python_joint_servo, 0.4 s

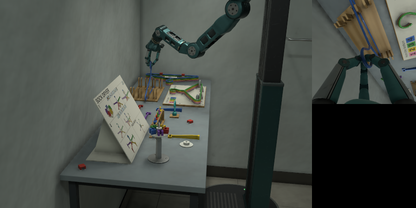R joints 31 39 78 -16 -72 -146, 581 -318 1043, 21 -1 -98, -45 89 -11, 0, tips 0 -7 153, 7 4 154, -8 5 153. Torso joints 783. Base. Camera 278 2037 1528, 10 -95 -30, -99 -11 1
arm.servo_j([0.541, 0.678, 1.361, -0.279, -1.262, -2.546])
arm.gripper.move(0.000)
arm.move_thumb(0.000, -0.007, 0.153)
arm.move_index(0.007, 0.004, 0.154)
arm.move_middle(-0.008, 0.005, 0.153)
torso.move(0.783)
base.move(0.000, 0.000, 0.000)

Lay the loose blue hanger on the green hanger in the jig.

arm.servo_j([0.539, 0.673, 1.390, -0.280, -1.273, -2.548])
arm.move_thumb(0.000, -0.001, 0.151)
arm.move_index(-0.001, 0.000, 0.150)
arm.move_middle(-0.002, 0.002, 0.151)
